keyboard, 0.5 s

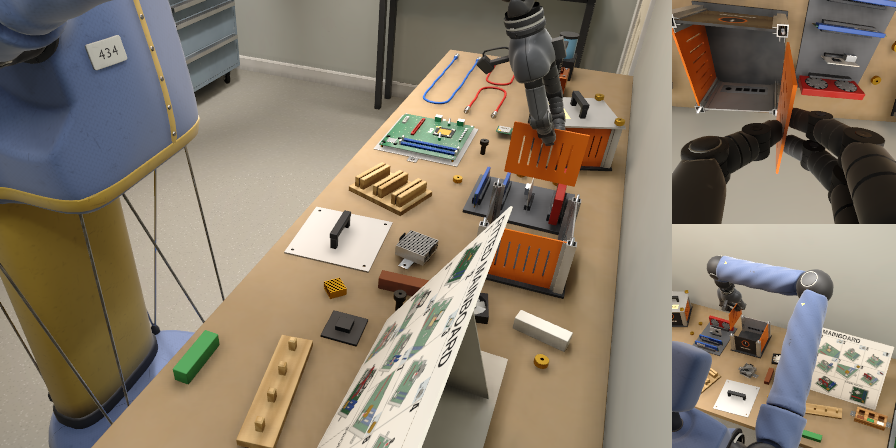R 367 431 902, 37 93 -8, 35 -6 94, 0, tips 0 -11 176, 15 10 178, -15 8 178. Base. Camera 662, 0 57 82, 100 -1 0

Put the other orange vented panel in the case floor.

> d1 f8 s1
